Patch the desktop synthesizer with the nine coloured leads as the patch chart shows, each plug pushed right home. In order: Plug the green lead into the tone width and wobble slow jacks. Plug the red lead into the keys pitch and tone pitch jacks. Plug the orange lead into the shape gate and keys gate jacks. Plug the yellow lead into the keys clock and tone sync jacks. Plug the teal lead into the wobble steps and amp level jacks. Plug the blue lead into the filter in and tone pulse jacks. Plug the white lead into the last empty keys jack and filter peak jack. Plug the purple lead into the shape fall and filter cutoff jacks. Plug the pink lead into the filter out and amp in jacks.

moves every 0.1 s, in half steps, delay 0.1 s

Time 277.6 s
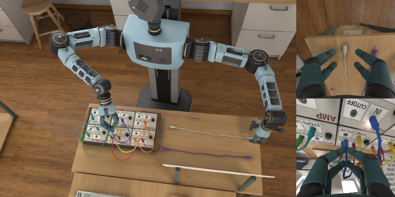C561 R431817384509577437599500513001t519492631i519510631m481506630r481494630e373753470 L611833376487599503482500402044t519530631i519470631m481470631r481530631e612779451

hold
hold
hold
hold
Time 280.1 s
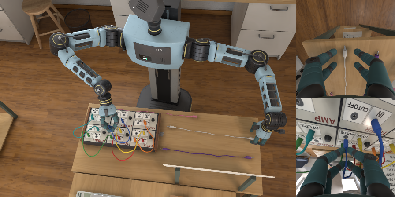C561 R431820384509575434599500513001t519492631i519510631m481506630r481494630e372755470 L612836375487599502482500402038t519527633i519472632m481470631r481530631e612779451

Lt500494500i500504500
Lt500494500i500504500
Lt500494499i500504500
Lt500493499i500504500
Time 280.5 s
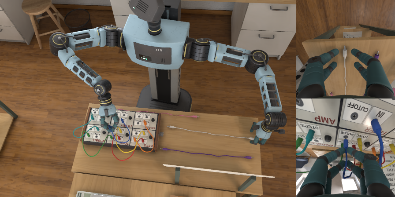C561 R431820384509575434599500513001t519492631i519510631m481506630r481494630e372755470 L612836375487599502482500402027t519520633i519477632m481470631r481530631e612779451

Lt500494499i500504499
Lt500494499i500504499
Lt500494499i500504499
Lt500494499i500504500
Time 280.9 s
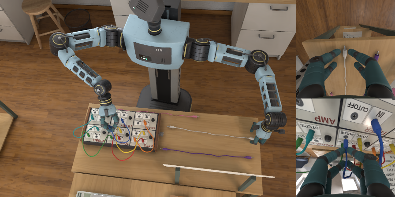C561 R431820384509575434599500513001t519492631i519510631m481506630r481494630e372755470 L612836375487599502482500402015t519512631i519481631m481470631r481530631e612779451

Lt500494499
R499504501 L499504504t500496500i500505500m500505500r500495500
R499512501 L500514508500502500500t500497501i500506500
R499518501 L502524510i500506500r500495500
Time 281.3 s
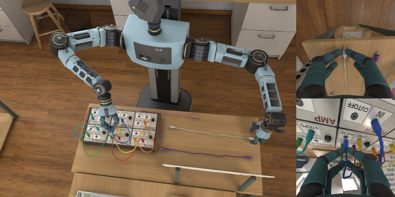C561 R431820384509575434599500513001t519492631i519510631m481506630r481494630e372755470 L612836376487599502482500402002t519505631i519487631m481473631r481527631e612779451

R499524501 L502528507i500506500m500505500r500495500
R497528500 L502528504i500506500m500505500r500495500
R497528500e498524490 L499522501i500506499r500495500
R497528500e497526492 L497516500i500505499m500504500r500495500
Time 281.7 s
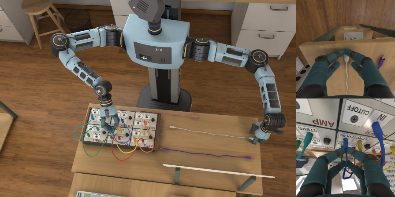C561 R431823384509575434599500514001t518492631i519510631m481506630r481494630e372756469 L613841377487599502481500402000t519505632i519492632m481478631r481522631e612779451

Lm500504500r500495500
Lm500504500r500495500
Rt501506498i500490496m500495498r500506498 Lm500504500r500495500
Lm500504500r500495500
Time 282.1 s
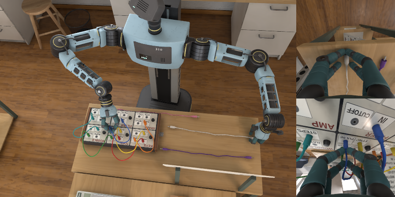C561 R431823384509575434599500514001t518492631i519510631m481506630r481494630e372758469 L613842377488599502481500402000t519505632i519492632m481483631r481516631e612779451

Lm500504500r500495500
Lm500504500r500495500
Lm500504500r500495500
Lm500504500r500495500
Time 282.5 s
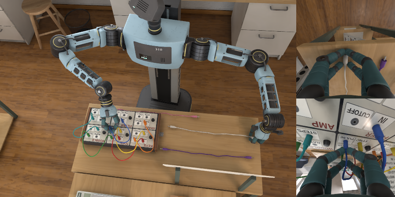C561 R431823384509575434599500514001t518492631i519510631m481506630r481494630e372758469 L613842377488599502481500402000t519505632i519492632m481487631r481511631e612779451

Lm500504500r500495500
Lt500495498i500506497m500503498r500496498
Lt500493497i500510496m500508497r500492496
Ri500491497r500505497 L499500501t500492496i500511495m500508496r500491495
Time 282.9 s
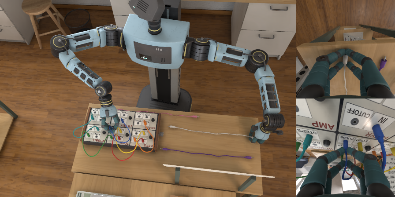C561 R431823384509575434599500514001t518492631i519510631m481506630r481494630e372758469 L613842377488599502481500402000t519505632i519493632m481488631r481509632e612779451

R497508500t501499499i500498498m500501499r500498499 L501482501500500500500t500492496i500511495m500510496r500490495
R499494504t501487501i500511501m500515501r500485501 L501462501i500512495m500510496
R496476513t501478500i500520500m500523501r500477501 L492438503499500501500
R495450523497500500500t500479500i500521500m500522501r500478501 L476422508500500506500t500492496i500513493m500511495r500489495
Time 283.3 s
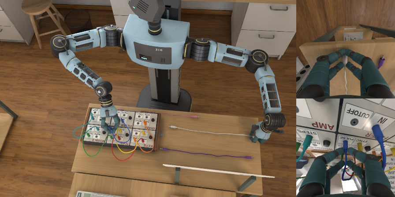C561 R431823384509575435599500513013t518485631i519514631m481513631r481487631e372758469 L613839376487599502481500402000t519503631i519494631m481489630r481508630e612780451

R495422538i500514500 L450412517501500511500t500491496i500515493
R494400548t500496500i500506500 L426408522502500515500
R494384548 L406408523504500520500
R495374541e494470551 L399406522505498521500
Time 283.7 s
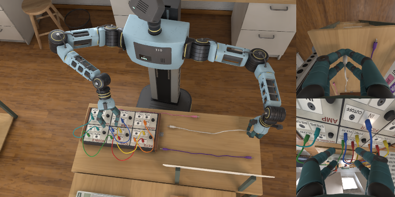C561 R430810390509574434599500513046t518469631i519531631m481531631r481469631e370756476 L605825378482598502482498402000t519504631i519493632m481489630r481508630e612780453

R501372528500498500500e503462538 L393406522505498521500
R514376518500494500500 L393406522505498521500
R542402511500484500500 L395404523505498524500
R568432508500472500500 L394404525505500524500
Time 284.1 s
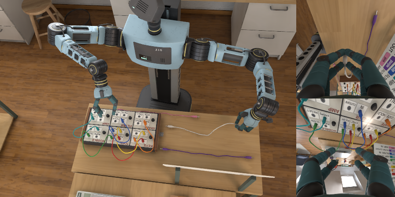C561 R432788394511574434599501516046t519469631i519531631m481531631r481469631e370749483 L585808382470595504483498401000t519504631i519493632m481489630r481508630e612778452

R597464507500462500500 L394404525505500524500
R612484507500456500500e530470452 L392406524505500524500
R622494508500452500500e536470446 L392406524505498524500
R626498510500450497500e540476441 L393404522505498524500
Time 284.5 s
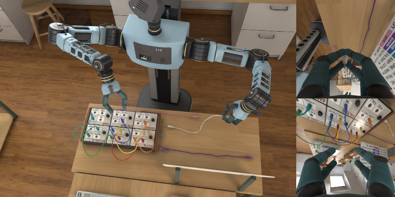C561 R447784395522575437594501535046t519469631i519531631m481531631r481469631e373745478 L570794385460591505484498401000t519504631i519493632m481489630r481508630e611776450

R629500509500448497500e542482436 L394404525505498524500
R628500508500448497500 L392404524504500522500
R628500508499448499500 L392404524504500522500
R625504508499450499500 L392404524505498524500
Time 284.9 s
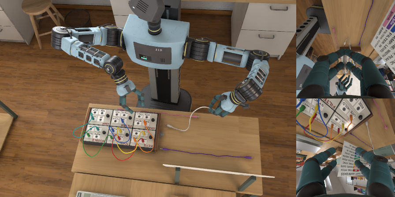C561 R471784396541575448578501563046t519469631i519531631m481531631r481469631e383741465 L551777389448585507485499401000t519504631i519493632m481489630r481508630e609769444

R619518509499454499500e555508428 L392404524505498524500
R609538508498458496500e555516431 L396404525505498524500
R594566507498464496500e549526437 L406398523504500520500e472446469
R578592506500468497500e544536440 L420392519502500518500e467440470
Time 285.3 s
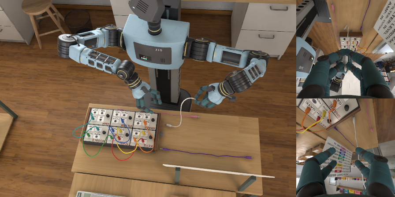C561 R488787397551575458563501578046t519469631i519531631m481531631r481469631e390741456 L536763391440579508486499401000t519503631i519494631m481489630r481508630e606764439

R563606506499474499500e540542444 L441382514i500514493
R553606505499478499500e537542450 L460378512502498510500
R541590505499482499500e532538459 L476384508
R530570506499488499500 L489398506
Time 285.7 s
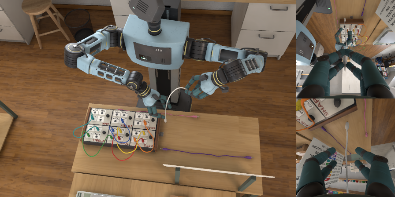C561 R499804398557575466550500586046t519469631i519531631m481531631r481469631e397747446 L527745393435575509487500401000t519503631i519494632m481489630r481508630e600753435

R517544505 L495418506500500503500
L496436504
R500508503500498500500 L496460504m500511495
hold
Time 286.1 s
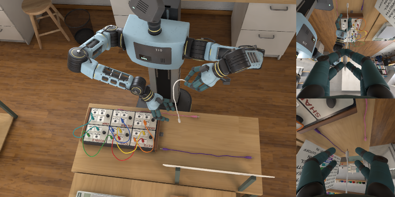C561 R502811398559574468547501588046t519469631i519531631m481531631r481469631e400751443 L526731394434575509486500401000t519503631i519494632m481489630r481508630e594744432

R499500501
hold
hold
hold
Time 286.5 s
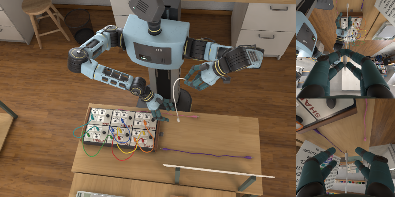C561 R502811398559574469546500589046t519469631i519531631m481531631r481469631e400751442 L526730394434574509487500401000t519503631i519493632m481489630r481508630e594744432

L497498503
hold
hold
hold
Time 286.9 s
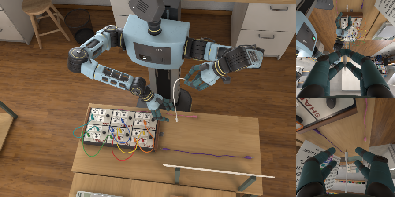C561 R502811398559574469546500589046t519469631i519531631m481531631r481469631e400751442 L526730394434574509487500401000t519503631i519493632m481489630r481508630e594744432

hold
hold
hold
hold
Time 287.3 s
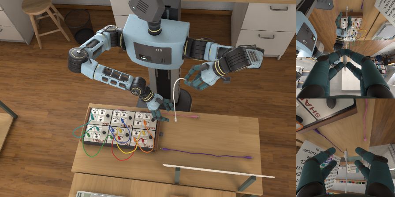C561 R502811398559574469546500589046t519469631i519531631m481531631r481469631e400751442 L526730394434574509487500401000t519503631i519493632m481489630r481508630e594744432

hold
hold
hold
hold
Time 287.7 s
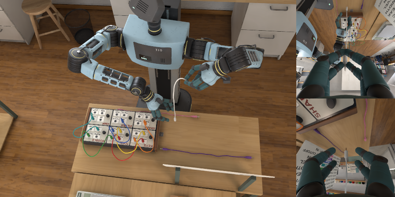C561 R502811398559574469546500589046t519469631i519531631m481531631r481469631e400751442 L526730394434574509487500401000t519503631i519493632m481489630r481508630e594744432

hold
hold
hold
hold
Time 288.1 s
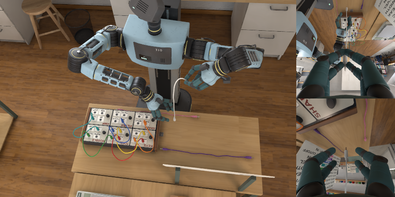C561 R502811398559574469546500589046t519469631i519531631m481531631r481469631e400751442 L526730394434574509487500401000t519502630i519494632m481489630r481508630e594744432

hold
hold
hold
hold
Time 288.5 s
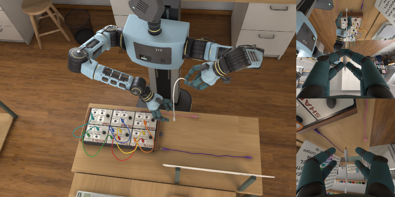C561 R502811398559574469546500589046t519469631i519531631m481531631r481469631e400751442 L526730394434574509487500401000t519502630i519494632m481489630r481508630e594744432

hold
hold
hold
hold
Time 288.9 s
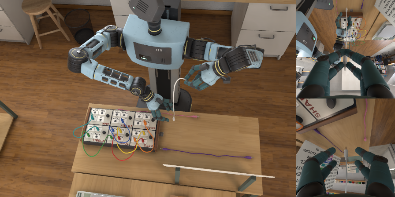C561 R502811398559574469546500589046t519469631i519531631m481531631r481469631e400751442 L526730394434574509487500401000t519502631i519494632m481489630r481508630e594744432

hold
hold
hold
hold
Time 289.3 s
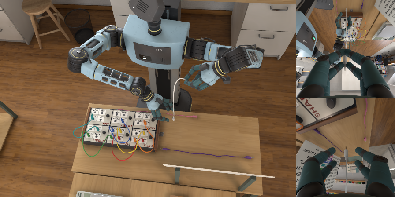C561 R502811398559574469546500589046t519469631i519531631m481531631r481469631e400751442 L526730394434574509487500401000t519502631i519494632m481489630r481508630e594744432

hold
hold
hold
hold
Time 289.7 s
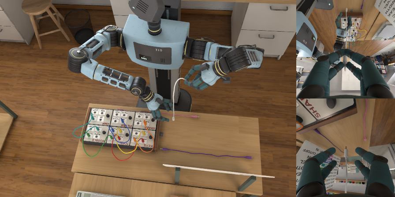C561 R502811398559574469546500589046t519469631i519531631m481531631r481469631e400751442 L526730394434574509487500401000t519502631i519493632m481489630r481508630e594744432

hold
hold
hold
hold
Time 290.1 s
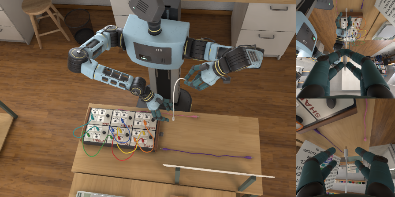C561 R502811398559574469546500589046t519469631i519531631m481531631r481469631e400751442 L526730394434574509487500401000t519502631i519493632m481489630r481508630e594744432

hold
hold
hold
hold
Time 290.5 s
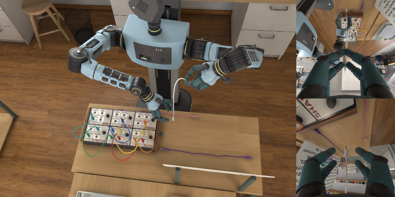C561 R502811398559574469546500589046t519469631i519531631m481531631r481469631e400751442 L526730394434574509487500401000t519503631i519493632m481489630r481508630e594744432

hold
hold
hold
hold
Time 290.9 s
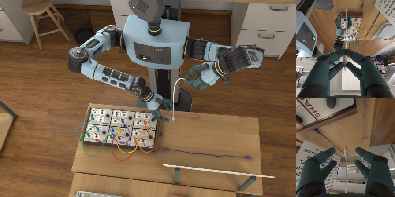C561 R502811398559574469546500589046t519469631i519531631m481531631r481469631e400751442 L526730394434574509487500401000t519503631i519493632m481489630r481508630e594744432

hold
hold
hold
hold
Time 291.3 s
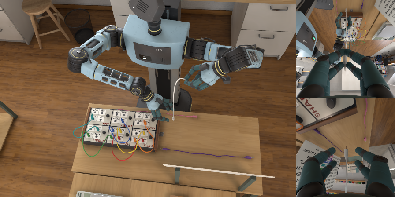C561 R502811398559574469546500589046t519469631i519531631m481531631r481469631e400751442 L526730394434574509487500401000t519502630i519494632m481489630r481508630e594744432

hold
hold
hold
hold
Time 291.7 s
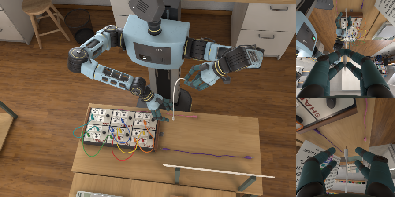C561 R502811398559574469546500589046t519469631i519531631m481531631r481469631e400751442 L526730394434574509487500401000t519502631i519494632m481489630r481508630e594744432

hold
hold
Lr500488495
Rt500504500i500496500m500496500r500504500
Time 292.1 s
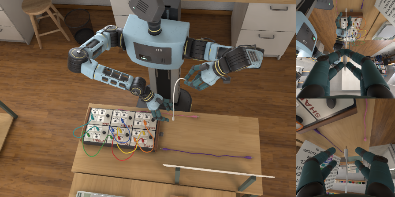C561 R502811398559574469546500589046t519469631i519531631m481531631r481469631e400751442 L526730394434574509487500401000t519502630i519494632m481489630r481508630e594744432

R515496495i500498500m500497500r500503500
R535490486t500505499i500493499m500493499r500508499
R549488479t500505500i500495500m500495500r500506500
R551486479t500505500i500495500m500495500r500505500
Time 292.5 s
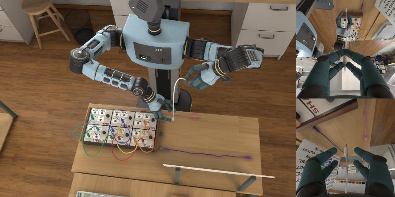C561 R506810396559575469546500589035t519474631i519526631m481526631r481475631e404752440 L526730394434574509487500401000t519502631i519494632m481489630r481508631e594744432

R536490487500500497500t500504500i500495500m500495500r500505500
R520494493t500501500i500499500m500499500r500501500
Rt500504499i500494498m500494498r500507498
Rt500501500i500499500m500499500r500502500
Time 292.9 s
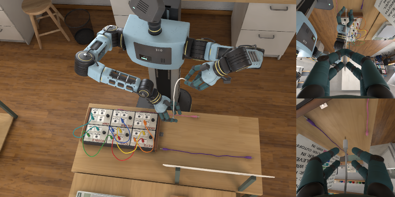C561 R511809394560574469546500589028t519478631i519522631m481522631r481479631e408752438 L526730394434574509487500401000t519502631i519494632m481489630r481508631e594744432

Rt500504500i500494499m500494499r500506499
Rt500500501i500500501m500500501r500500501
Rt500504499i500495499m500494499r500505499
R499498504t500499500i500502501m500501501r500498501
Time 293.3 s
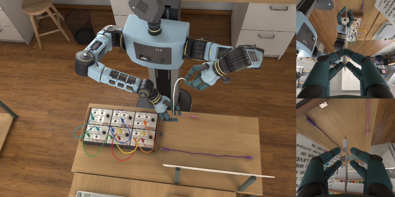C561 R511809394560574469546500589022t519480631i519519630m481519631r481482631e409752438 L526730394434574509487500401000t519502630i519494632m481489630r481508631e594744432

hold
hold
Rr500498500
Rt500502500i500498500m500498500r500503500
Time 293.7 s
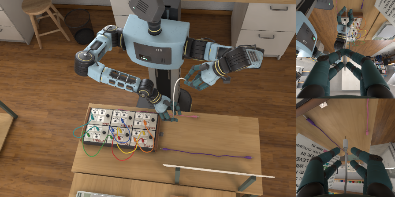C561 R511809394560574469546500589024t519480631i519520631m481519631r481481631e408752438 L526730394434574509487500401000t519502631i519494632m481489630r481508631e594744432

R499500501499500501500t500504500i500495500m500495500r500505500
Rt500505500i500495500m500495500
Rt500504500i500495500m500495500r500505500
R500500503t500504500i500495500m500495500r500505500
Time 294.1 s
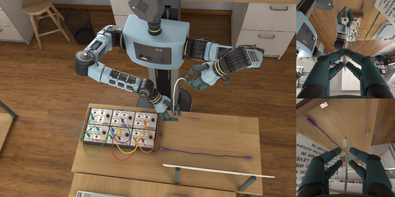C561 R511809394559574469546500589016t519484631i519516631m481515631r481485631e409752438 L526730394434574509487500401000t519502631i519494632m481489630r481508631e594744432

Rt500504500i500495500m500495500r500505500
Rt500504500i500495500m500495500r500505500
Rt500504500i500495500m500495500r500505500
Rt500505500i500495500m500495500r500505500
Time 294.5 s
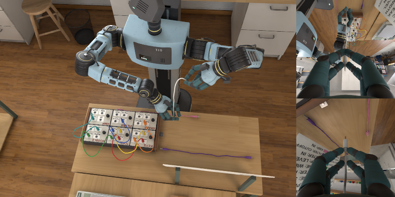C561 R512809394559574469546501589006t519489631i519511631m481510631r481490631e409752438 L526730394434574509487500401000t519502631i519494632m481489630r481508631e594744432

Rt500501499i500498499m500498499r500502499
Rt500503498i500493497m500495497r500505497
Rt500508497i500486494m500488495r500512495
Rt500510496i500485493m500486494r500514494
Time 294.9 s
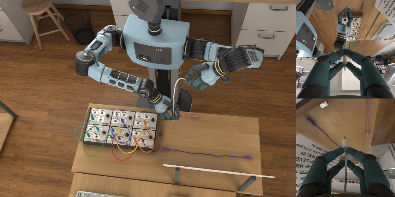C561 R512809394559574469546501589002t519490631i519509631m481506630r481494630e409752438 L526730394434574509487500401000t519502631i519493632m481489630r481508631e594744432

hold
hold
R473496503e481496509 L501502499
R446492500 L503506494
